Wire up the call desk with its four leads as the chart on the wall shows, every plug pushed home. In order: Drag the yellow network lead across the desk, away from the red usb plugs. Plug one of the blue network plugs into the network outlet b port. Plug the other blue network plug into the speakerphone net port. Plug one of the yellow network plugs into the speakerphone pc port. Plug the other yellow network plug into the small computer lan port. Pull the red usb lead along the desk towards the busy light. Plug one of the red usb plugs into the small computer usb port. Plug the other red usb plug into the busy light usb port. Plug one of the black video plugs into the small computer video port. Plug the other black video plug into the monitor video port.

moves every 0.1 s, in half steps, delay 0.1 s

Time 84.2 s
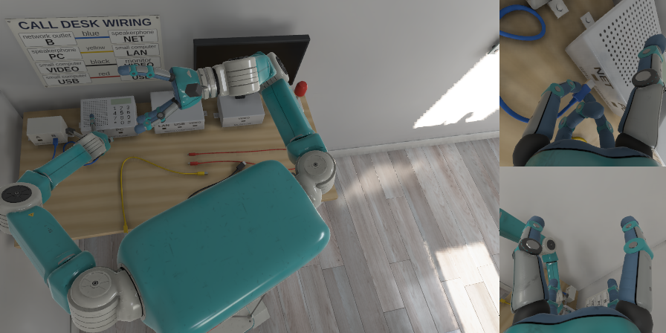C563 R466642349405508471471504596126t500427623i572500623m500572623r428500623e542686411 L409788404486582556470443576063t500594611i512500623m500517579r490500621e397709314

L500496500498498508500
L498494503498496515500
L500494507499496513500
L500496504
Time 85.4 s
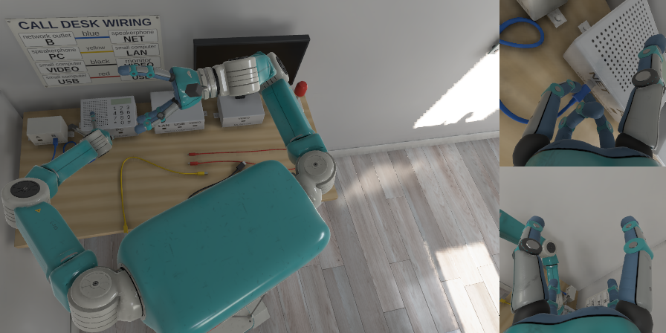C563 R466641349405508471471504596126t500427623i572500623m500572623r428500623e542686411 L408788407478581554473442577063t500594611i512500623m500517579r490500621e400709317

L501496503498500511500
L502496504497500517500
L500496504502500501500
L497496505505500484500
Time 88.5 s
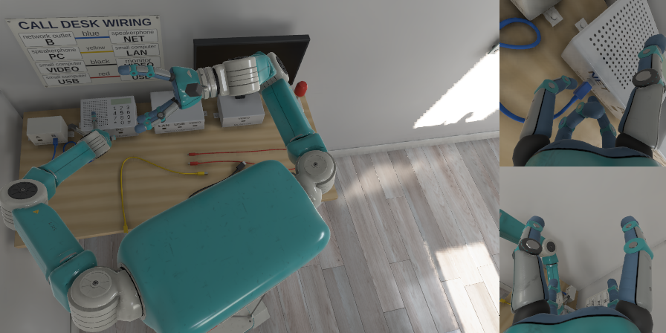C563 R466642349405508471471504596126t500427623i572500623m500572623r428500623e542686411 L408788406482581555478442578063t500594611i520500623m500517579r480500623e399709316

L504500486499512497500
hold
hold
hold
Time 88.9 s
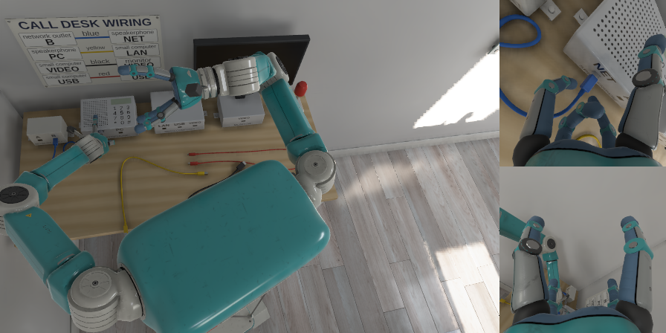C563 R466642349405508471471504596126t500427623i572500623m500572623r428500623e542686411 L408789403489582556484442580063t500594611i520500623m500517579r480500623e396708313

Li488500499r512500500
hold
Li487500499r513500499
Li490500498r510500497
Li488500496r510500496
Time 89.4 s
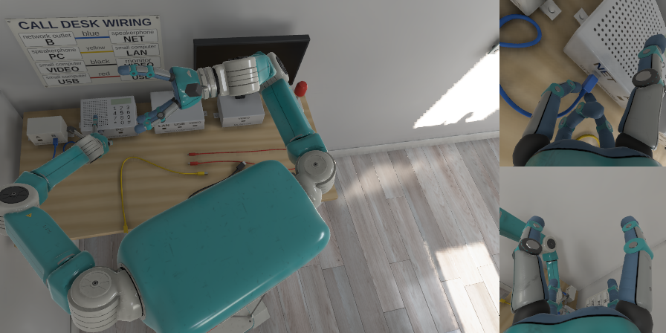C563 R466642349405508471471504596126t500427623i572500623m500572623r428500623e542686411 L408789403489582556484443580063t500594611i511500623m500517579r489500624e396708313

Li483500493r513500494
Li485500493
hold
hold
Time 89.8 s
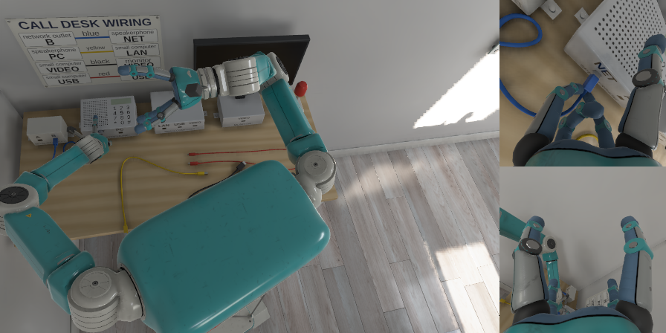C563 R466641349405508471471504596126t500427623i572500623m500572623r428500623e542686411 L408789403489582556484443580063t500594611i507500624m500517579r491500624e396708313

L499496509i487501493
L498496515
L498494520
L497492521e513494517
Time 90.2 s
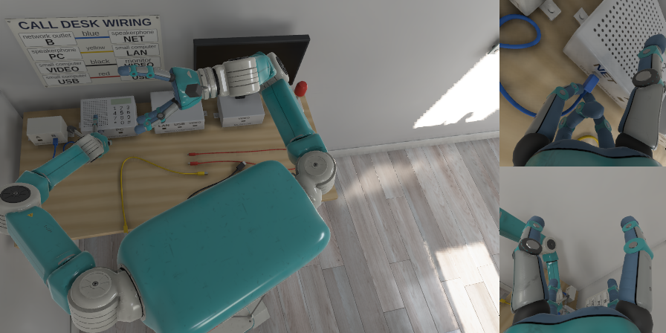C563 R466641349405508471471504596126t500427623i572500623m500572623r428500623e542686411 L408789404489582556484443581063t500594611i507500624m500517579r491500624e397709314

L499492518
hold
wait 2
L500492521
L499490525
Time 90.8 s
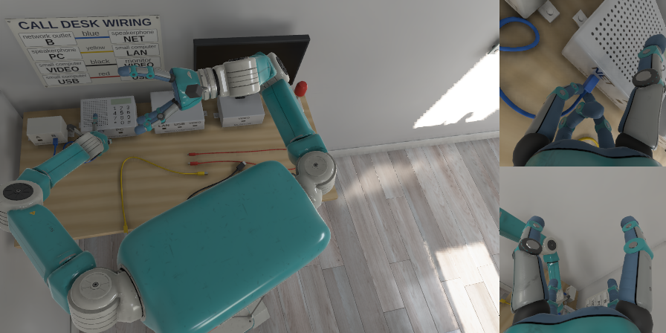C563 R466641349405508471471504596126t500427623i572500623m500572623r428500623e542686411 L408789404488583555483444581063t500594611i507500624m500517579r491500624e398708315

L499490525
hold
hold
L500492516504500500500
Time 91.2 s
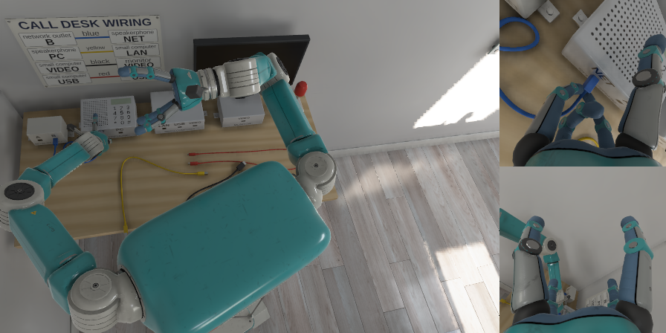C563 R467641348405508471471504596126t500427623i572500623m500572623r428500623e542686411 L408789405488583555483444581063t500594611i507500624m500517579r491500624e398708316

L500494507
L503496499
L502496492
L502496492
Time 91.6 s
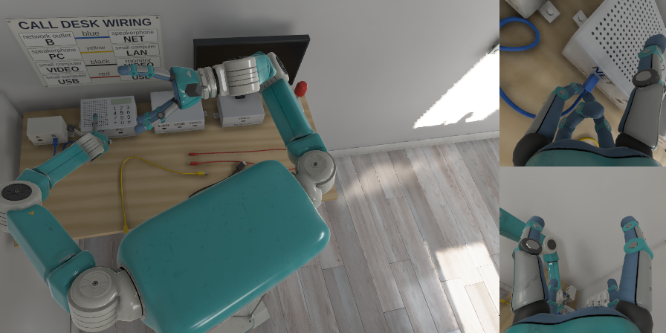C563 R466642349405508471471504596126t500427623i572500623m500572623r428500623e542686411 L408789404488582556484443580063t500594611i507500624m500517579r491500624e397708315

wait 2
Li511500500r489500500
hold
Li511500500
Li512500500r488500500
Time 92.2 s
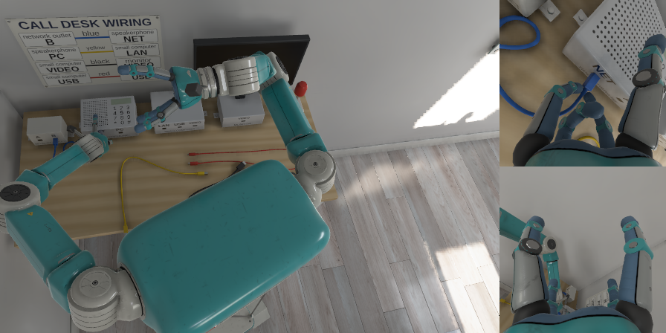C563 R466642349405508471471504596126t500427623i572500623m500572623r428500623e542686411 L408789404488582556483443580063t500594611i512500624m500517579r487500623e397708314

Li507500500r494500500
Lr497500500
Li501500500
hold
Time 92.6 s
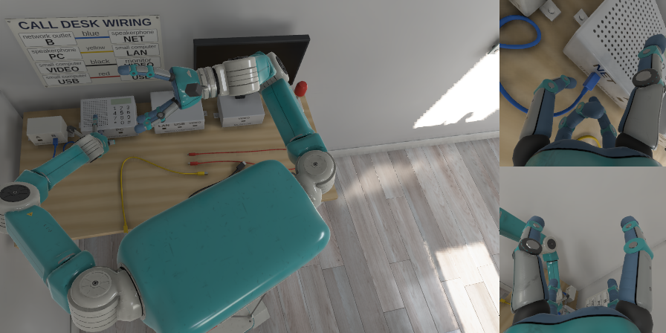C563 R466642349405508471471504596126t500427623i572500623m500572623r428500623e542686411 L408789403488582556483443580063t500594611i522500624m500517579r477500624e396708314

hold
L503478490i500500499r501500499
L507460481499504502500
L508458475496516500500
L509470473493528500500
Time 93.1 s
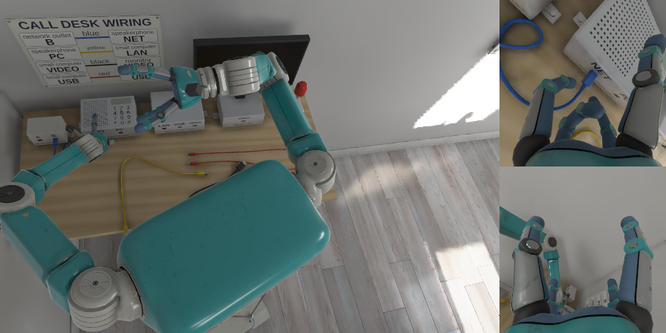C563 R466642349405508471471504596126t500427623i572500623m500572623r428500623e542686411 L409785402489582556485443580063t500594611i522500623m500517579r478500623e394705312

L509478473490536501500e486454492
L511484474490536501500
L510484476491536499500
L510488476491536499500
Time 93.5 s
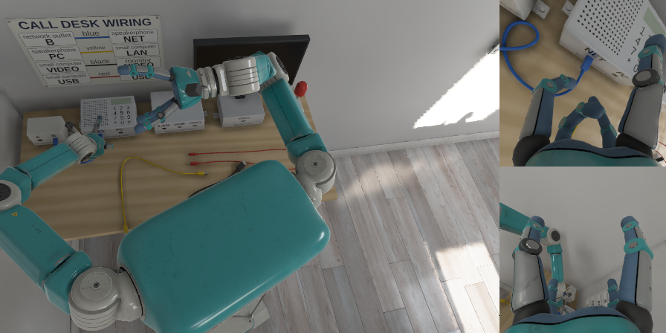C563 R466641349405508471471504596126t500427623i572500623m500572623r428500623e542686411 L411780396501585552505448585063t500594611i522500623m500517579r479500623e391696310

L510488476493536500500
L510490476492538502500
L510490476494538503500
L510492476495538501500
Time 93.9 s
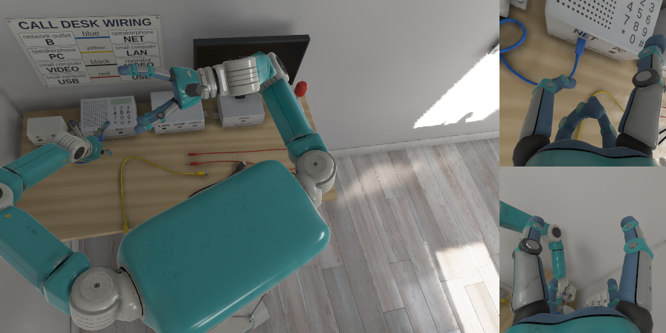C563 R466642349405508471471504596126t500427623i572500623m500572623r428500623e542686411 L413778391514589544528454584063t500594611i522500623m500517579r479500623e389693307

L511494474495536501500
L510494476496536502500
L511496477498538503500
L510496476498538503500
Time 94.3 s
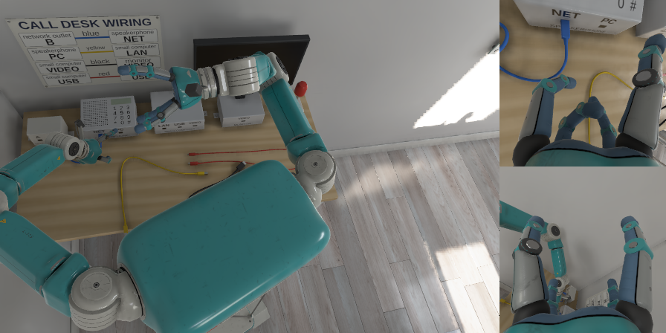C563 R466642349405508471471504596126t500427623i572500623m500572623r428500623e542686411 L415777385523591535551458575063t500594611i522500623m500517579r479500623e387695305

L511496474496536502500
L511498474496538502500
L510498476499538502500
L510498476499538502500
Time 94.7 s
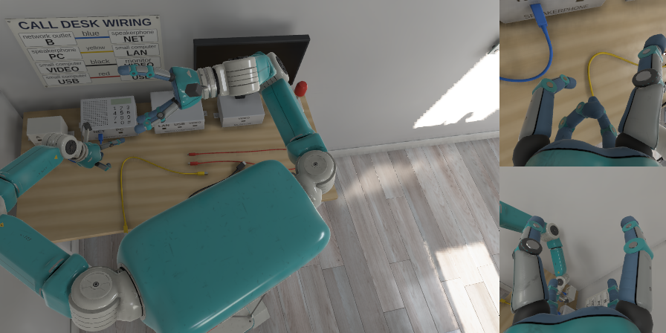C563 R466642349405508471471504596126t500427623i572500623m500572623r428500623e542686411 L418777380530592525571461559063t500594611i522500623m500517579r479500623e386697303

L512498475499536502500
L512498475499536502500
L511498477500536500500
L510498476500538500500
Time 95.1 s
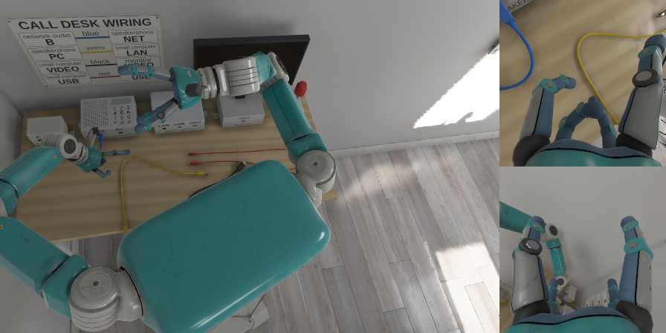C563 R466642349405508471471504596126t500427623i572500623m500572623r428500623e542686411 L420778374535593515585462537063t500594611i522500623m500517579r479500623e386698302

L511498474502538501500
L512498475502536501500e501498503
L511498477500536500500e503498506
L511498477500536500500
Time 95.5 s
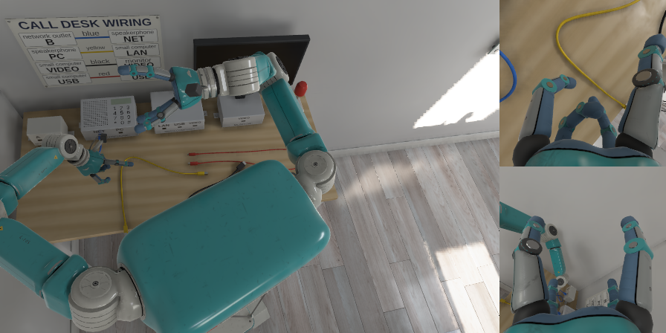C563 R466642349405508471471504596126t500427623i572500623m500572623r428500623e542686411 L422778369537593505592462512063t500594611i522500623m500517579r479500623e386699302

L510500476500536500500
L511500474500536500500
L512498475500536500500
L512498475500538500500
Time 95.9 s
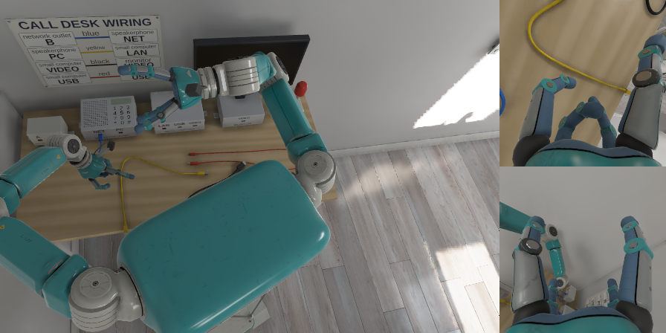C563 R466641349405508471471504596126t500427623i572500623m500572623r428500623e542686411 L424778364538593495592462487063t500594611i522500623m500517579r479500623e386699303

L512500475500538500500
L511502477500536500500
L511502474500536500500
L511502474498536499500
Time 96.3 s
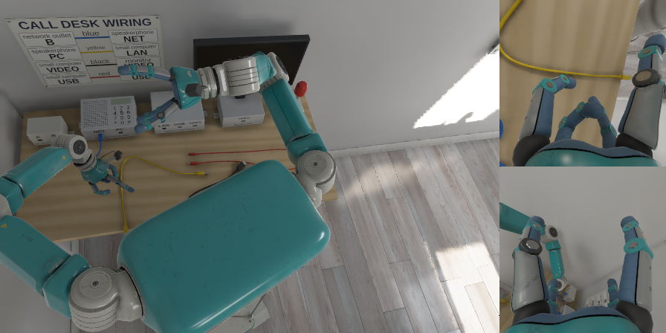C563 R466642349405508471471504596126t500427623i572500623m500572623r428500623e542686411 L427779358535592484584462462063t500594611i522500623m500517579r479500623e387700304

L512502475500536500500
L512504475500536500500
L512504475500536500500
L512506475500538500500
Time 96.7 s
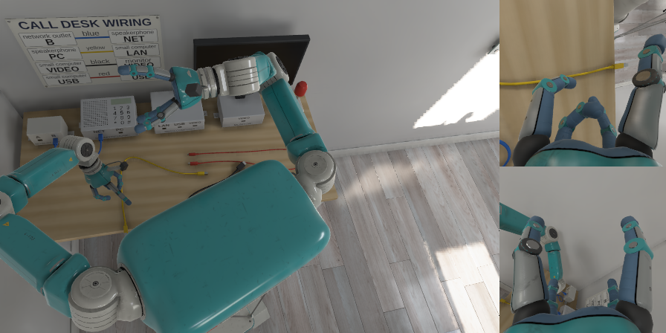C563 R466642349405508471471504596126t500427623i572500623m500572623r428500623e542686411 L429780353529592475570461440063t500594611i522500623m500517579r479500623e388700305

L512510475500538500500e507498511
L512512475500536500500
L511512477502536501500
L512514475502536501500
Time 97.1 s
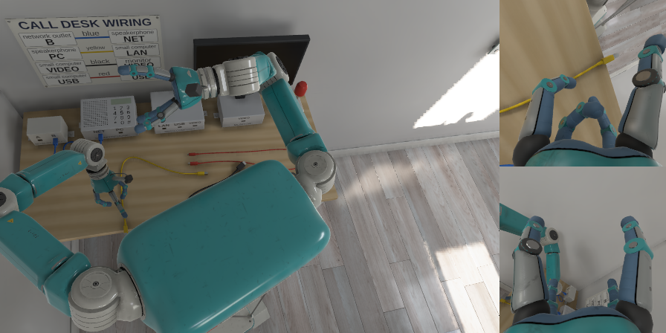C563 R466642349405508471471504596126t500427623i572500623m500572623r428500623e542686411 L431782347521592467551461423063t500594611i522500623m500517579r479500623e390700307

L513516473502536501500
L512516475502536501500
L510514476502534501500
L509512480500526500500
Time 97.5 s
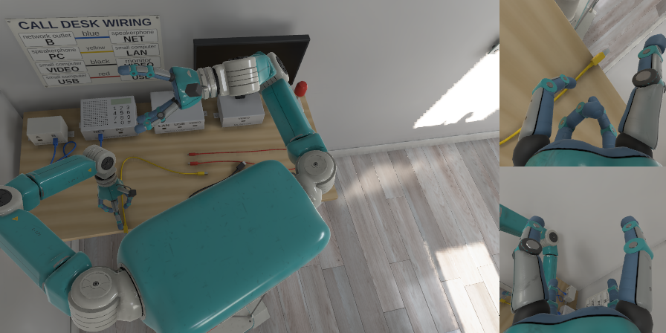C563 R466642349405508471471504596126t500427623i572500623m500572623r428500623e542686411 L433786342511593464528462412063t500594611i522500623m500517579r479500623e391702309

L506506490500514500500
hold
hold
L501496498500500500500t500484510i498500500r501500500
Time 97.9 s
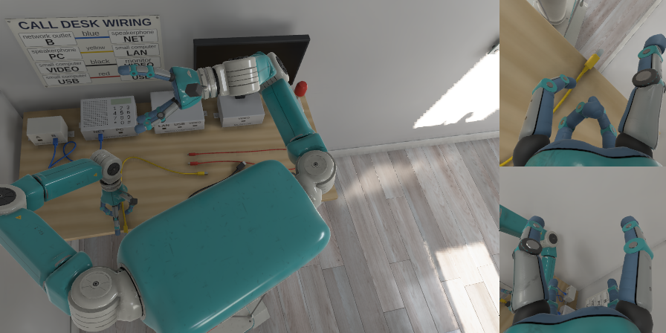C563 R466642349405508471471504596126t500427623i572500623m500572623r428500623e542686411 L434788339506593463516463409063t500594611i522500623m500517579r479500623e392703310

Lt500475512
Lt500470513
Lt500453509
Lt500454503
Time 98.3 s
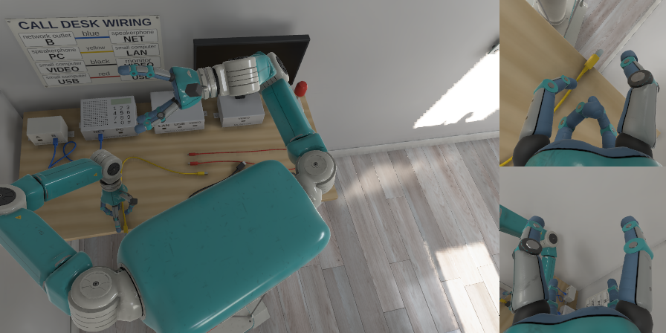C563 R466642349405508471471504596126t500427623i572500623m500572623r428500623e542686411 L434788339506593463516462409037t500567624i520500623m500517579r479500623e392703310

Lt500458498
Lt500472495
Lt500485497
hold
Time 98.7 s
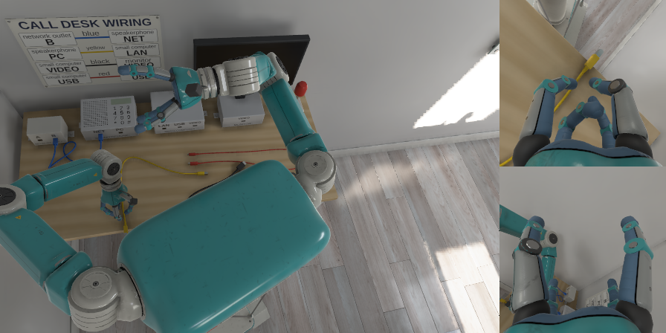C563 R466642349405508471471504596126t500427623i572500623m500572623r428500623e542686411 L434788339506593463516462409000t500519624i520500623m500517579r480500623e392703310

hold
hold
L506510494492498498500
L512520491481498496500
L512524491481498496500
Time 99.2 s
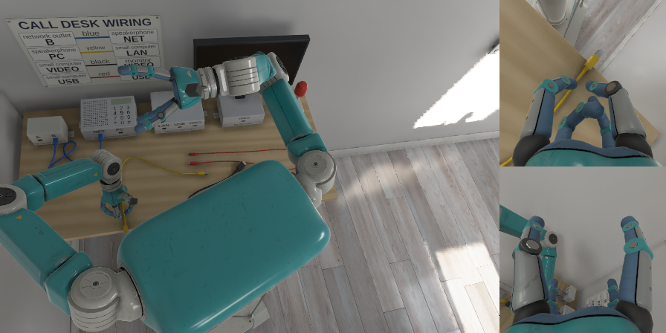C563 R466641349405508471471504596126t500427623i572500623m500572623r428500623e542686411 L435789339507592461517460410000t500515623i520500623m500517579r480500623e392704310

L509524493486498496500
L505524496492498498500
L504522498
L501512498
